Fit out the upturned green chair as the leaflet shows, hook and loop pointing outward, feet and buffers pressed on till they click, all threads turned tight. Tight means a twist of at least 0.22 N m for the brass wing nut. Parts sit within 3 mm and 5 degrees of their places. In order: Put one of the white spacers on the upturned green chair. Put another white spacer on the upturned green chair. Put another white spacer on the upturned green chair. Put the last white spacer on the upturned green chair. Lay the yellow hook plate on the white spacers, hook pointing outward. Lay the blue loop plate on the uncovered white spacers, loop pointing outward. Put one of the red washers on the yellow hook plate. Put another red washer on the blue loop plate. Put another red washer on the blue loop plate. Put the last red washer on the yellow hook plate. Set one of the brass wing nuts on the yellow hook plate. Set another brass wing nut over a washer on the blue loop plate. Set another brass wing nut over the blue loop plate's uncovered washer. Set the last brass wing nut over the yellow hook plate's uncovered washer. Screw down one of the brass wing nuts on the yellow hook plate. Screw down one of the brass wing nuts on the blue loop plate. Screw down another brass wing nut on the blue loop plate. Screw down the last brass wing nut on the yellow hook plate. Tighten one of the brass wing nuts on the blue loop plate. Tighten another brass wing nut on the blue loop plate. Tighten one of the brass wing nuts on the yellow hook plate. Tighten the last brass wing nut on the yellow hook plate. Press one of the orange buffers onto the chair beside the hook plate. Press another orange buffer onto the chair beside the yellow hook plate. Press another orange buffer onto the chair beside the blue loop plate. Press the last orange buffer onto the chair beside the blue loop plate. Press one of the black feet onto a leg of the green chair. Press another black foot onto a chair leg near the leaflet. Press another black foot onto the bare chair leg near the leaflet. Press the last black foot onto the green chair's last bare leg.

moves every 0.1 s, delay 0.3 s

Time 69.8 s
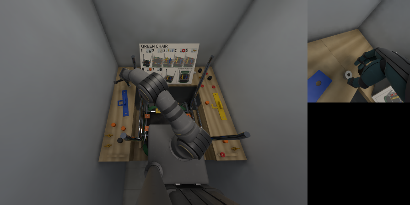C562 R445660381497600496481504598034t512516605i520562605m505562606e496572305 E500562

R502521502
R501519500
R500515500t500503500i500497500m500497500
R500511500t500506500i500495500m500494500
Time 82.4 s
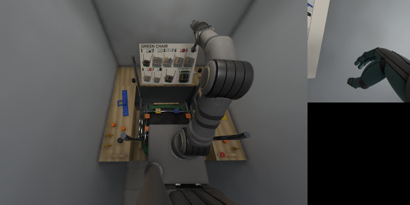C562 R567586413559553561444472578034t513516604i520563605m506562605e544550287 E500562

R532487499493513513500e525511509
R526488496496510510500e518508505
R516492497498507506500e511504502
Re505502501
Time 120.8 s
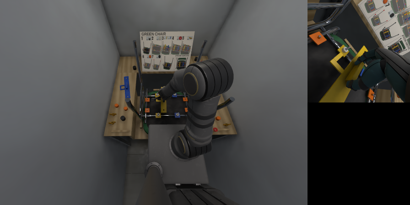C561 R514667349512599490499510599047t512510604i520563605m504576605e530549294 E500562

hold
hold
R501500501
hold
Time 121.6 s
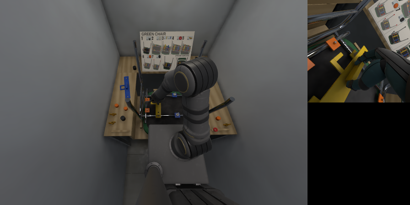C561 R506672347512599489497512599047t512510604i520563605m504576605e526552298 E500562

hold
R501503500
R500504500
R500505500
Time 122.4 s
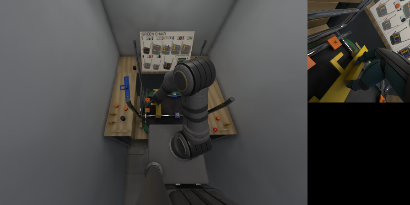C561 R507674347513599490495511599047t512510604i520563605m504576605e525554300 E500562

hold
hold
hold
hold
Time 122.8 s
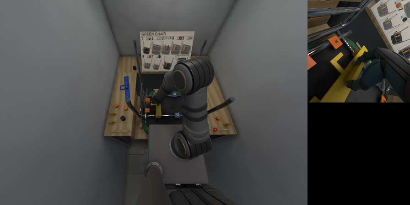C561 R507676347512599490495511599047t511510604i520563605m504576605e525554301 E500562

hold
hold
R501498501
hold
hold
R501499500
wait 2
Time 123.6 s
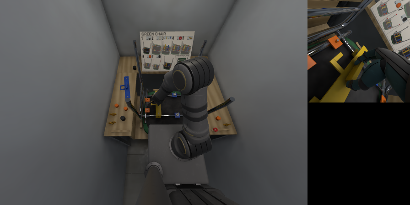C561 R507675347512599490495511599047t512510604i520563605m505576605e525554301 E500562

R501507500
R501514500
R501515500
R501511500t502519497m501483497
Rt501507500i499499500m500494500
R501502500t500499500i500501500m500501500
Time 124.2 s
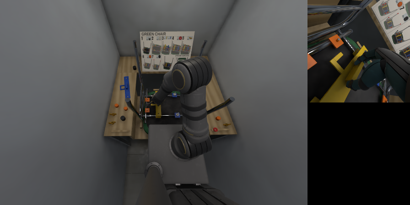C561 R507678347513599490495511599047t512510604i521563605m505576605e525555303 E500562

Rt500499500i500502500m500501500
Rt500498500i500503500m500502500
Rt500498500i500503500m500502500
Rt500493500i500508500m500505500
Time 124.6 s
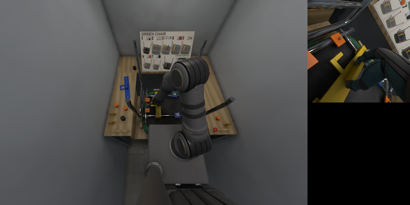C561 R507680347512599490495511599051t512508605i521564605m505578605e525557305 E500562

Rt500489500i499519500m500510500
Ri499520499m500508500
Rt501495500i498518498m500504500
Ri499505500m500499500
Ri500497501m500496500
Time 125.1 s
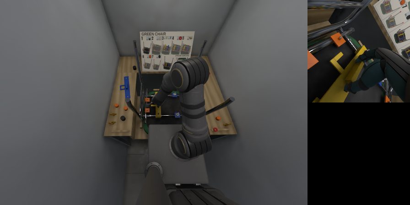C561 R507680347512599490495511599069t512500605i521577606m505586606e525557305 E500562

Rm500495500
Ri500495501m500495500
Ri500498500
hold
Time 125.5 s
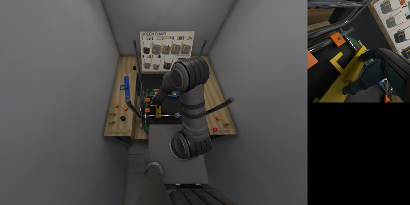C561 R507680347512599490495511599076t513497605i520585605m505586606e525557305 E500562

hold
R500489503501498501500
R499478506501495501500
R495469511501490502500
R490468515500484502500t500502500i500497500m500498500
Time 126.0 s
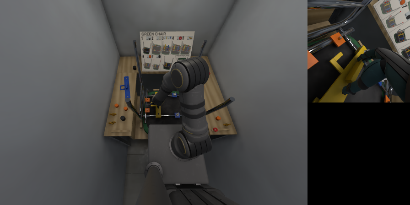C561 R507680347512599490495511599072t513497605i520582605m505582606e525557305 E500562

R485472518500479503500t500507500i500492500m500492500
R482477521500476503500t500511500i500488500m500489500
R479482521500475503500t500510500i500488500m500489500
R478485521500475503500t500510500i500488500m500488500
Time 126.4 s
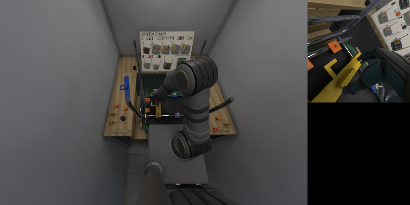C561 R505671350512599492483510598070t513498605i520580605m505581606e527553300 E500562

R475486522500475503500t500510500i500488500m500488500
R473487522500475504500t500510500i500495500m500492500
R470486523500475504500t500509500i500495500m500494500
R467485523500475504500t500502499m500497499
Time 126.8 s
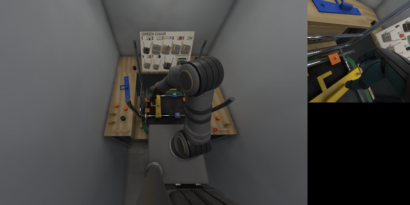C561 R498666357510599495457509590044t513510605i520565605m505567606e529552298 E500562

R463483523500475503500t501510498i499492499m500492498
R459483523500475503500t500502500i500499500m500498500
R457482522500475503500t500511498i500496499m500495499
R456483521500475503500t499498501i501503501m500503501
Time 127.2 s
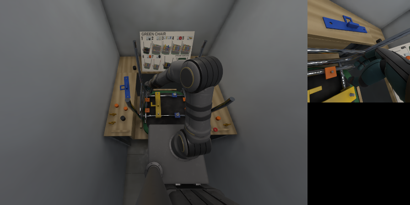C561 R488661364508600497434507575028t513518605i520559605m505559605e531554302 E500562

R455484520500475502500i500502500
R455485518501474502500
R455488516501474502500t500497500i500501500
R457490514501475502500
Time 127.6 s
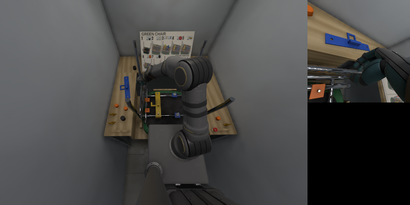C561 R474656370505600499416505554019t513524604i520557605m505556605e528558307 E500562

R459493513501475502500
R462496511501475502500
R464499510502475502500
R467503509502475502500
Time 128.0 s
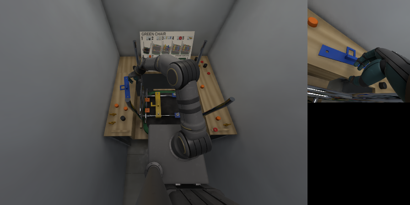C561 R460652375504600501404504529026t512520604i520559605m505558605e523565313 E500562

R471508507502476501500
R476513506501479501500
R483516504501483501500
R490517502501487501500
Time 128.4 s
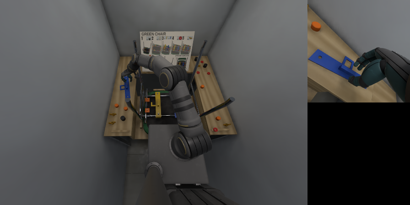C561 R448652379502600503400502502026t512520604i520559605m505558605e517577319 E500562

R496512501
R499507501
hold
hold
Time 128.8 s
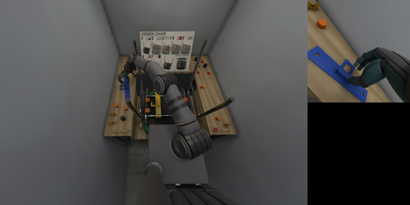C561 R443658380501600504402501483026t512520604i520559605m505558605e512591323 E500562

hold
hold
R500508501499500500500
R500516502
R500523501
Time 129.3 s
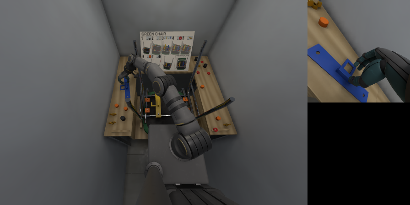C561 R442659380500600504402501481026t512520604i520559605m505558605e511594323 E500562

R500523501
R500519500500501500500
R500515500t500503500i500497500m500497500
R501510500t500505500i500494500m500495500
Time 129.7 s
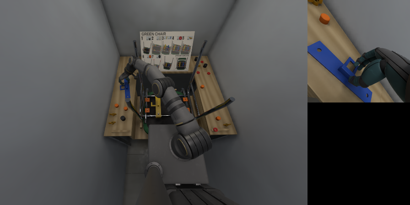C561 R442664380500600504402501481026t512520604i520559605m505558605e510598323 E500562

R501506500m500495500
Rt500504500i500494500m500495500
Rt500504500i500494500m500495500
R501500500t500504500i500494500m500495500
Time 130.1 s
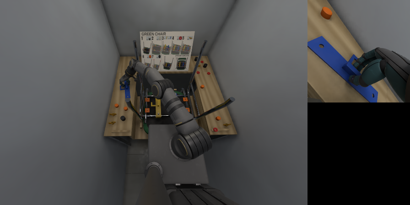C561 R442669380501600503402501482019t513523604i520555606m505555606e509601324 E500562

Rt500504500i500494500m500494500
Rt500499500i500499499m500494499
Rt501507498i499495498m500497498
Rt503523491i497489495m500491495
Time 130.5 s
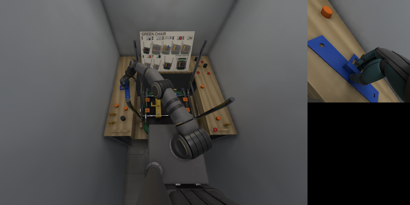C561 R442669380500600504402501482010t513527605i520549606m505550606e509602324 E500562

Rt505536481i496483492m499486491
Rt505537479i496481491m499484490
Rm498483490
hold
Ri495481491
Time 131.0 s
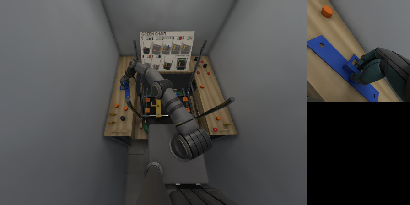C561 R442669380501600504402501482006t513528604i520547605m506547605e509602324 E500562

R501494500t506536479
R501485500
R503476501500503500500
R506471503500508501500
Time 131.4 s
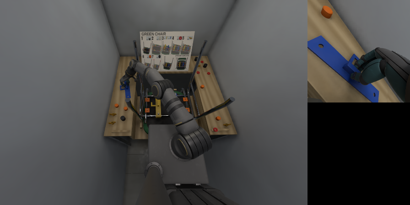C561 R442669380500600503402501482006t512529604i520547605m505547605e509602324 E500562

R510472502500514501500
R513478501500518501500
R516484499499520500500
R517489498499520500500
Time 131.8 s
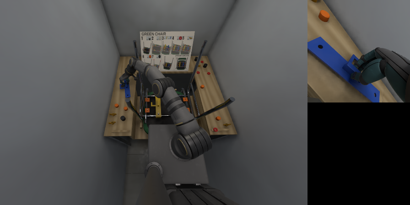C561 R443664381500600503401501484006t512529604i520547606m505548605e511597323 E500562

R517492498500517499500e508468489
R513494498500513499500
R509496499501509499500
hold
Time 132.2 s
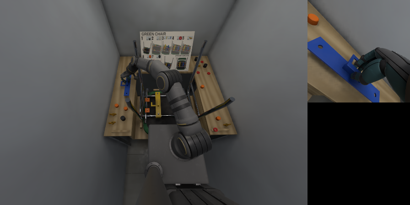C561 R447658381501600503400500505006t512529604i520547606m505548605e515584322 E500562

hold
hold
hold
R501498500
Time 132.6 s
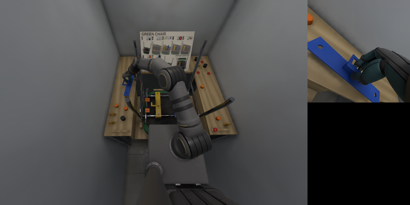C561 R450657380502600503401501517006t512529604i520547606m505548605e517578319 E500562

R501494500e500495500
R501486500e500487500
R501476500e500477499
R501468500e500471499
R501463499e501467498
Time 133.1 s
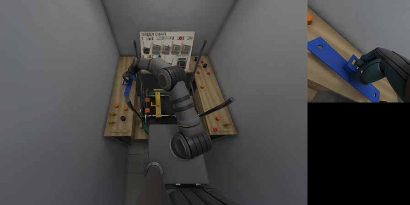C561 R450657380502600503402501517006t512529604i520547606m505548605e517577319 E500562

R501465499e501468499
R501468500e500469499
R501474500e500472501
R501482500e499480502
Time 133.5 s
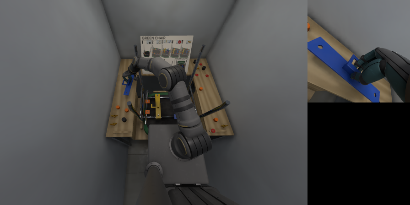C562 R453655381502600503402501518006t512529604i520547606m505548605e519577318 E500562

hold
hold
R501498500
hold
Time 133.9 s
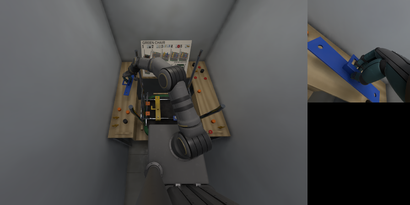C562 R452655382502600503402501517006t512529604i520547606m505548605e519575320 E500562

Ri495480490
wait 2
R501498500500504500500
R501497499500508500500
R501494496500514500500
R501490493499519500500
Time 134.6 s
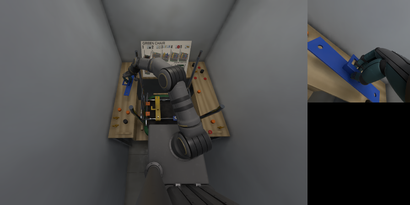C562 R452656382502600503402501517006t512529604i520547606m505548605e519576320 E500562

R502484490499523500500
R502479486498525500500
R504475482498526500500
R506472479497527499500
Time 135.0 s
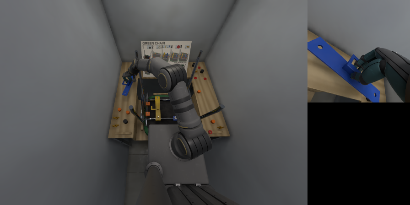C562 R452654380503600502405502532006t512529604i520547606m505548605e518572318 E500562

R508469476497526499500
R510468475497526498500
R513469474497526498500
R516472474497526498500
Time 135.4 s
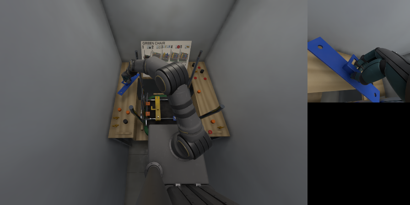C562 R453647375503600499418504557006t512529604i520547606m505548605e515562308 E500562

R520476474498526498500
R524479475498526497500
R528485477498526497500
R531490479499527497500
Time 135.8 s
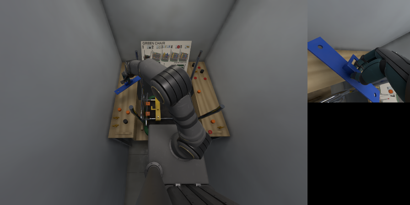C562 R457638366505600495437507577006t512529604i520547606m505548605e512554294 E500562

R535497481499527497500
R538501483500527497500
R542507486500526497500e499497475
R544511488501526497500e496499477
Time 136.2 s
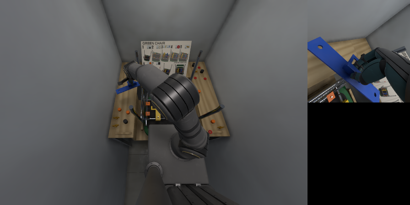C562 R465634359505600492462510592006t512529604i520547606m505548605e513549282 E500562

R546515489501526497500
R547518490502527497500
R548521492502527497500t507536478i495480489
R548523494502526497500
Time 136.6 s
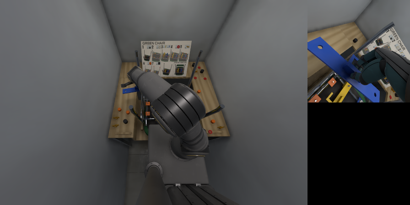C562 R478636354505599490490510599006t512529604i520547606m505548605e513547274 E500562

R548524495502526498500
R548525495502526498500
R548527496502526498500
R547528497501527498500
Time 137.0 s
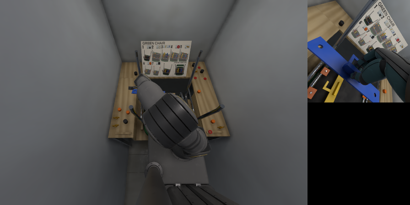C562 R493643352505599491519508598005t513529604i520547605m505548605e509548269 E500562

R546528498501526498500
R544528498501526498500
R543528498502526499500
R542528498502527499500
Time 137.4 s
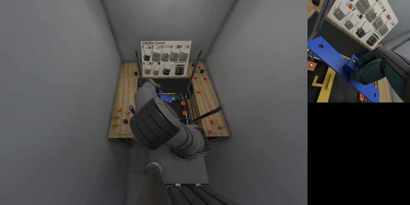C562 R507652351504600491546506589005t513529604i520547605m505548605e502553269 E500562

R540527498502527499500
R539527498501526499500
R537527499501526499500
R536527499501526499500
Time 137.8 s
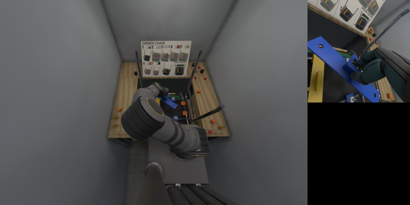C562 R521661350503600492569504572005t513529604i520547605m505548605e495560274 E500562

R534527499501526499500
R532528499500526500500
R531528499500527500500
R529529499500527500500
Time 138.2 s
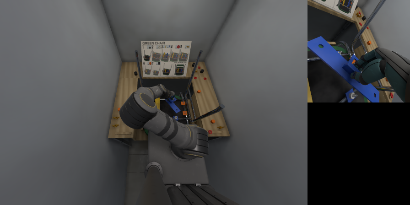C562 R532670350502600492587502550005t513529604i520547605m505548605e490567283 E500562

R526529500500526500500
R522529500500524500500
R516527500500520500500
R511523499500516500500
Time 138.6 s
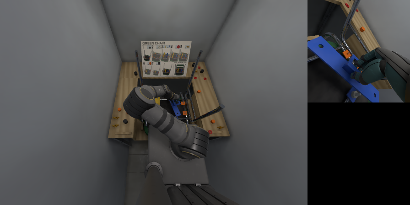C562 R541679349500600492597502522005t513529604i520547605m505548605e489576293 E500562

R506516499500510500500
hold
hold
hold
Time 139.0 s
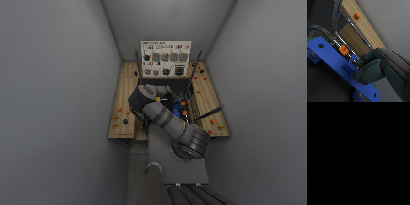C562 R546687349499600492600501501005t513529604i520547605m505548605e490584302 E500562

hold
R501499501501499498500
R502499501502499497500
R502499502502498496500
R502499502502498496500
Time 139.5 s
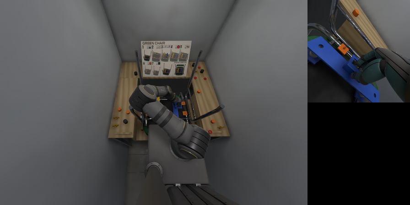C562 R546689349499600492600501498005t513529604i520547605m505548605e490586304 E500562

hold
hold
hold
hold
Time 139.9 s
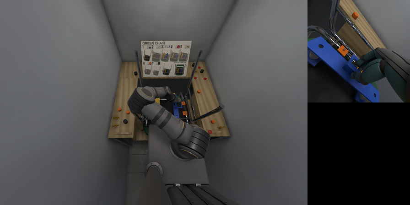C562 R547689350503600494600497500005t513529604i520547605m505548605e489588302 E500562

R501502500
R502503500
R502504500
R501503500
R501504500
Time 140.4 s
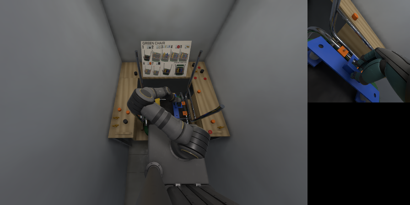C562 R547689350504600495600496500005t513529604i520547605m505548605e488589302 E500562

R501504499
R501505499
R500505500
R500504500
